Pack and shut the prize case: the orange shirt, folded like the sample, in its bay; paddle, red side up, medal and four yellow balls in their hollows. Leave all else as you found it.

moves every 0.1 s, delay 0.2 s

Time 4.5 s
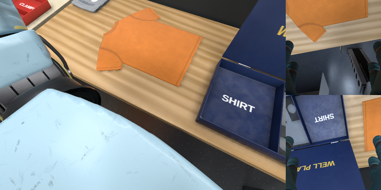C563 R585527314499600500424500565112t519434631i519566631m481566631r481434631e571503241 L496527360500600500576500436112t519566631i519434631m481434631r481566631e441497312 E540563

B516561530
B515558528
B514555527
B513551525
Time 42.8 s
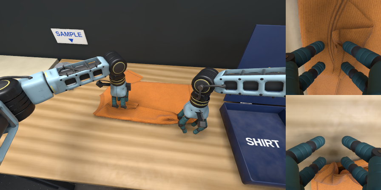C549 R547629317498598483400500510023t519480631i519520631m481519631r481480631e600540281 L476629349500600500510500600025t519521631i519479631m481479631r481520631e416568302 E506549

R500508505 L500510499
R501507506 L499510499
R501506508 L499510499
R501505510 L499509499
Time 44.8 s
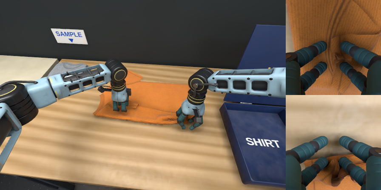C549 R548634325498598483400500510013t519486631i519515631m481516631r481484631e596544285 L475637350500600500510500600016t519517631i519484631m481483631r481517631e418571301 E506549

R500500500t500506500i500495500m500496500r500504500 L500500503t500496500i500505500m500504500r500496500
Rt500506499i500495500m500496500r500504500 L500500503t500496500i500505500m500504500r500496500
Rt500506499i500495500m500496500r500504500 L500500503t500495500i500505500m500504500r500496500
Rt500505500i500495500m500496500r500504500 L500500503t500495500i500505500m500504500r500496500
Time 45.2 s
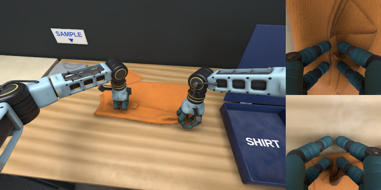C549 R548634325498598483400500510000t519494631i519510631m481511631r481489631e595544285 L476637351500600500510500600006t519512631i519490631m481487631r481513631e418571302 E506549

Ri500494500m500496500r500504500 Lt500495500i500506500m500504500r500496500
Ri500493499m500496500r500504500 Lt500494500i500507499m500505500r500496500
Ri500491499m500495500r500505500 Lt500494499i500503499m500499500r500496500
Rm500494500r500506500 Lt500498499m500499500r500495500
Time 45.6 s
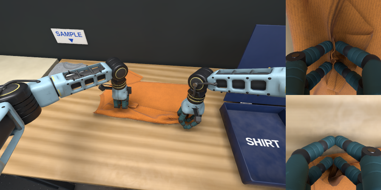C549 R548634325498599483401500510000t519496632i519509633m481508631r481492631e595544285 L476637352500600500510500600001t519509632i519492633m481491631r481509631e419571302 E506549

Rm500493499r500507499 Lr500494500
Rt500507497i500489495m500493497r500507497 L500500499r500494499
Rt500516491i500475486m500479488r500521488 Lt500492497i500511495m500509496r500492496
Rt500526484i500462473m500466476r500534476 Lt500481490i500527484m500526486r500476485
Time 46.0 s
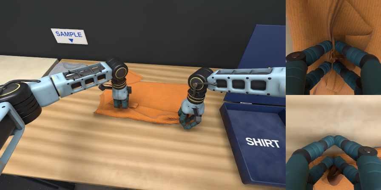C549 R548634326498599483401500510000t519495633i519507634m481507633r481493633e595544285 L476637353500600500510500600001t519508632i519491633m481489632r481506632e419571302 E506549

Rt500532477i500455461m500458464r500542464 Lt500472482i500539470m500538472r500464471
Rt500531477i500455460 Lt500469479i500543464m500542467r500461466
Rr500540465 Lt500470479i500542465
Rt500530478m500460465
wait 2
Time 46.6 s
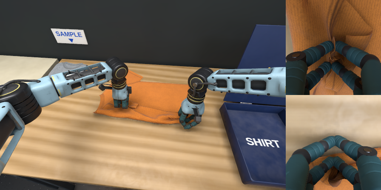C549 R548634325498599483400500510000t519498631i519506633m481505632r481495631e595544285 L476637353500600500510500600000t519507631i519493632m481490631r481505631e419571302 E506549

Lt500470480
hold
hold
hold
hold
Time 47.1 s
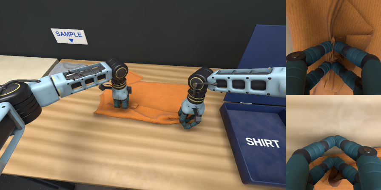C549 R548634325498599483401500510000t519498631i519506633m481505632r481495631e595544285 L476637353500600500510500600000t519507631i519492632m481489631r481504631e419571302 E506549

hold
R500499499
Lr500463468
Lr500462467
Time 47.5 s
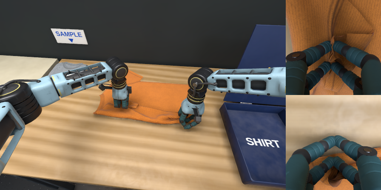C549 R548634325498599483400500510000t519498631i519506633m481505632r481495631e595544285 L476637353499600500510500600000t520506630i519492632m481489632r481504631e419571302 E506549

Lt498473482
hold
hold
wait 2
Lr500463468
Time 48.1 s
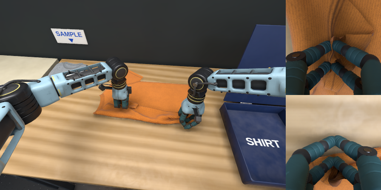C549 R548634325498599483401500510000t519498631i519506633m481505632r481495631e595544285 L476637352500600500510500600000t520505630i519492632m481489632r481504631e419571302 E506549

hold
Li500543464r500466471
hold
hold
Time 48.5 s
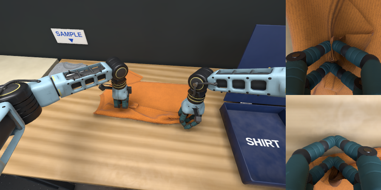C549 R548634325498599483400500510000t519498631i519506633m481505632r481495631e595544285 L476637352500600500510500600000t520505630i519492632m481491631r481500628e419571302 E506549

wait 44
R500498498 L500497498
R501497497 L500494498
R501494496 L499488496
R502493494 L499484495
R503491493 L498480493
R504491492 L498479492
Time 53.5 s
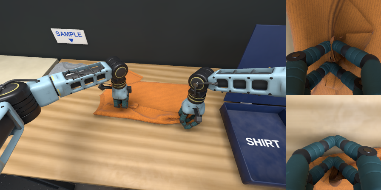C549 R548633325498599483401500510000t519498631i519506633m481505632r481495631e596543284 L476635352500600500510500600000t520505630i519492632m481491631r481500628e418570302 E506549

R504490492 L498479490
R505490492t500497500i500498498m500500499r500500499 L498479489
R505491492i500499498m500501500r500499500 L497480487
R505491491t500497499 L497480486
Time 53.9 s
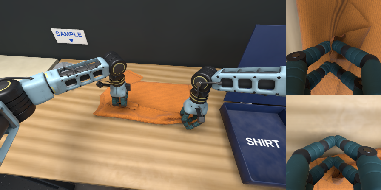C549 R549630323498599483401500510000t519498631i519507633m481505632r481495631e599541283 L475628350500600500510500600000t520505630i519492632m481491631r481500628e415568301 E506549

R506492491t500505496i500490494m500491495r500509495 L497481485
R507492491t500506497 L497482484
R508493492t500503499i500494497m500494497r500506497 L497483483
R508493492m500495498r500505498 L497483482e491491497
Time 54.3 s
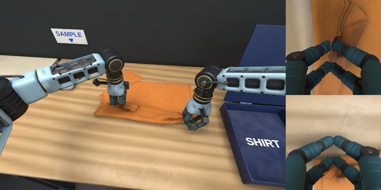C549 R551628320498599483400500510000t519494630i519506632m481506631r481494631e601540280 L474622345500600500510500600000t520505630i519492632m481491631r481500628e412566300 E506549

R508493492i500495498 L497484482
R507494492m500495498r500505498 L497486483
R506495493 L498490485
R505497495 L498492488
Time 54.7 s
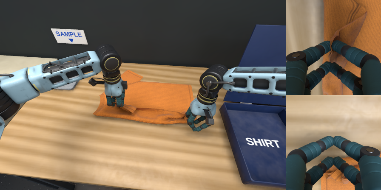C549 R553626318498599483400500510000t519494631i519506632m481506631r481494631e603539278 L473617341500600500510500600000t520505630i519492632m481491631r481500628e409564299 E506549

R503498497t500502499m500496498r500504498
hold
hold
Ri500496498
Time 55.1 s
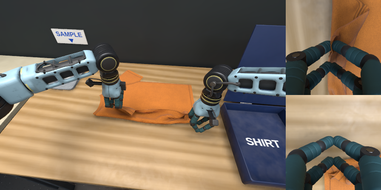C549 R555625317498599483400500510000t519494631i519507632m481506631r481494631e605538277 L473615337500600500510500600000t520505630i519492632m481491631r481500628e407563298 E506549

hold
Rr500504498
Rm500496498
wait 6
Rt500501499
hold
Rm500497498
Rt500502499i500496498r500503498
hold
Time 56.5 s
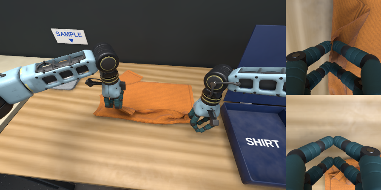C549 R555625317498599483400500510000t519493630i519507631m481507631r481494631e605538277 L473615337500600500510500600000t519505630i519492632m481491631r481500628e407563298 E506549

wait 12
R499498500t500500499i500498498m500498499r500502499
R498497501t500492501i500506500m500506501r500494501
R497495503t500481501i500519501m500518501r500482501
R496494505t500477501i500524501m500523501r500477501
R494492507t500484500i500518500m500518500
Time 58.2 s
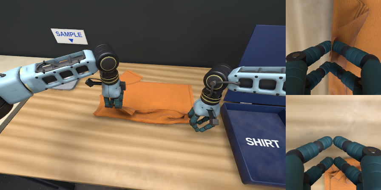C549 R555624317498599483400500510004t519489631i519509631m481509631r481491631e605538277 L473615337500600500510500600000t519505630i519492632m481491631r481500628e407563298 E506549

R493492509
R493492510t500499499i500503499m500503499r500497499
R493494510t500501500
R494496511i500499500
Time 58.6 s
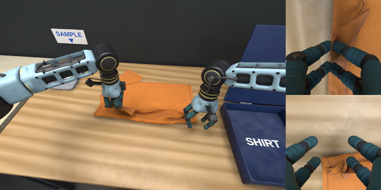C549 R553622320498598483400500510044t519469631i519530631m481529631r481470631e603538278 L473615337500600500510500600000t519505630i519492632m481491631r481500628e407563298 E506549

R494497512
R494499513t500501500m500499500r500501500
R494501515
R494504515t500501500i500499500
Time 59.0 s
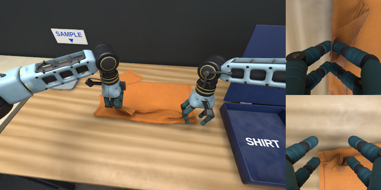C549 R551621324498598483400500510042t519471631i519529631m481529631r481471631e601538280 L473615337500600500510500600000t519505630i519492632m481491631r481500628e407563298 E506549

R495506515
R496507512
R498508508
R499509504
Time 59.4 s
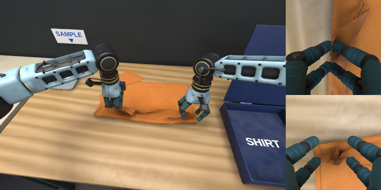C549 R549622329498598482401500510041t519472631i519529631m481529631r481471631e596540284 L473615337500600500510500600000t519505630i519492632m481491631r481500628e407563298 E506549

R500510502 L500499498
R500512500
R500513499
R500514499
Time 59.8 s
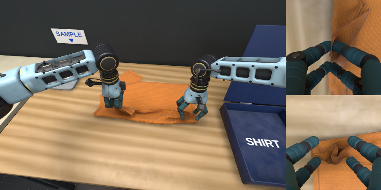C549 R549625331498598483400500510040t519472631i519528631m481529631r481471631e595541285 L473615337500600500510500600000t519505630i519492632m481491631r481500628e407563298 E506549

R500515499
R500514499
R500513499
R500510499
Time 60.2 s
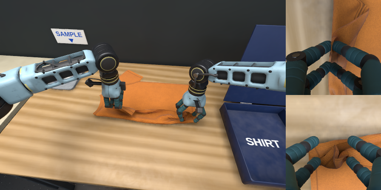C549 R549631331498598483400500510040t519472631i519528631m481529631r481471631e594544286 L473615336500600500510500600000t519505630i519492632m481491631r481500628e407563298 E506549

R500508499
hold
R500502499
hold
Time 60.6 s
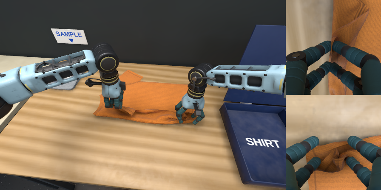C549 R549633331498598483400500510040t519472631i519528631m481529631r481471631e594545287 L473615336500600500510500600000t519505630i519492632m481491631r481500628e407563298 E506549

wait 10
Rt500505500i500495500m500496500r500504500
hold
Rt500505500i500495500m500496500r500504500
Rt500505500i500495500m500496500r500504500
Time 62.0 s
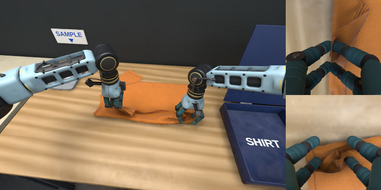C549 R549634331498599483401500510036t519474631i519526631m481527631r481473631e594546287 L473615336500600500510500600000t519505630i519492632m481491631r481500628e407563298 E506549

Rt500505500i500495500m500496500r500504500
Rt500505500i500495500m500496500r500504500
Rt500505500i500495500m500496500r500504500
Rt500505500i500495500m500496500r500504500
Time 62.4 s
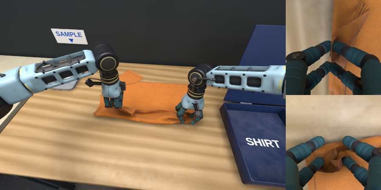C549 R549634331498599483400500510022t519481631i519520631m481522631r481478631e594546287 L473615336500600500510500600000t519505630i519492632m481491631r481500628e407563298 E506549

Rt500505500i500495500m500496500r500504500
Rt500505500i500495500m500496500r500504500
Rt500505500i500495500m500496500r500504500
Rt500505500i500495500m500496500r500504500
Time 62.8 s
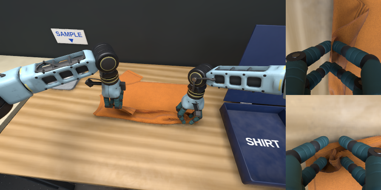C549 R549634331498599483400500510012t519487631i519515631m481519631r481482631e594546287 L473615336500600500510500600000t519505630i519492632m481491631r481500628e407563298 E506549

Rt500505500i500495500m500501500r500504500
Rt500505500i500495500r500504500
Rt500505500i500495500r500504500
Rt500505500i500494500r500504501
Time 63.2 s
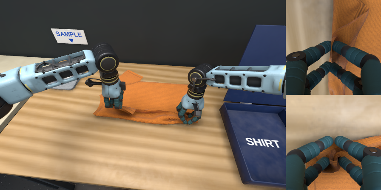C549 R549634331498599483400500510000t519494631i519509631m481517631r481487631e594546287 L473615336500600500510500600000t519505630i519492632m481491631r481500628e407563298 E506549

Rt500506499i500493499r500504500
Rt500505499i500492499r500504500
Rr500505500
Rr500505500
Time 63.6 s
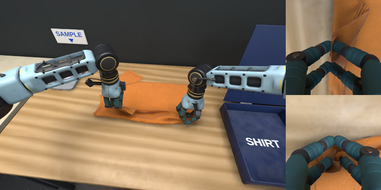C549 R549634331498599483400500510000t519496632i519508633m481518631r481491631e594546287 L473615336500600500510500600000t519505630i519492632m481491631r481500628e407563298 E506549

Rr500505500
Rr500505500
Rt500508496i500488494m500494498r500505497
Rt500517491i500474485m500480492r500518489
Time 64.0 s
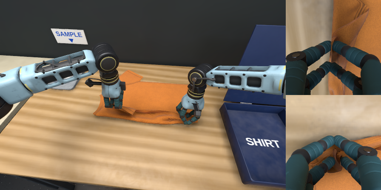C549 R549634331498599483400500510000t519495633i519507634m481518631r481496631e594546287 L473615336500600500510500600000t519505630i519492632m481491631r481500628e407563298 E506549

Rt500526483i500461472m500466482r500530477
Rt500532477i500455461m500460473r500536468
hold
Rt500530478i500455460
hold
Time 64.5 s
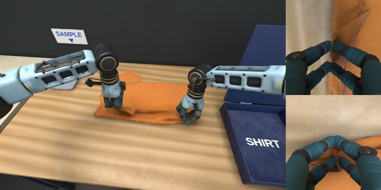C549 R549634331498599483401500510000t519497631i519506633m481515630r481498630e594546287 L473615336500600500510500600000t519505630i519492632m481491631r481500628e407563298 E506549

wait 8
R500497498 L500499497
R501495496 L500497495
R501492494 L499496491
R501489492 L499494488
R502487490 L499494485
R502486488 L499493482
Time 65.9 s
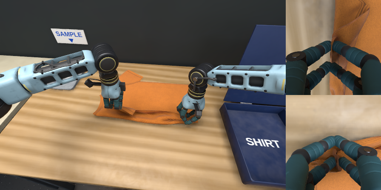C549 R549632329498599483401500510000t519497631i519506633m481515630r481498630e595544286 L473614334500600500510500600000t519505630i519492632m481491631r481500628e406562297 E506549

R502487486 L499494481
R501490484 L499494479
R500493482e506491494 L499495479
R500497481 L499496479
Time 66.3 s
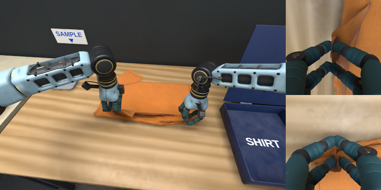C549 R550628326498599483401500510000t519497631i519506633m481515630r481498630e598542283 L472612329500600500510500600000t519505630i519492632m481491631r481500628e403562296 E506549

R500499480 L498498479
R500500478 L498499479
R500500478 L498500479
R500500478 L498500480
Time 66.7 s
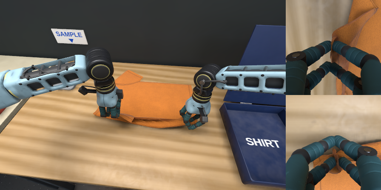C549 R550627320498599483401500510000t519497631i519506633m481515630r481498630e600539281 L472611322500600500510500600000t519505630i519492632m481491631r481500628e401562294 E506549

R499501478 L498502480
R498503479 L498503480
R497505479 L498505480
R497508480 L499507480
